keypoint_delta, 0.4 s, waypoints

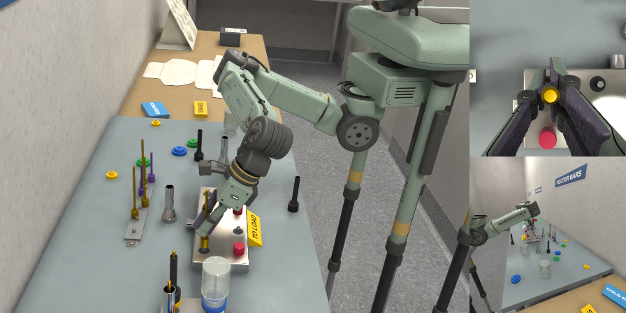R -18 626 846, -46 89 1, -1 -1 100, 4. Base. Camera 715, 3 47 88, 100 -7 0

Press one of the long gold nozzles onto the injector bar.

R499508501501501504501501495
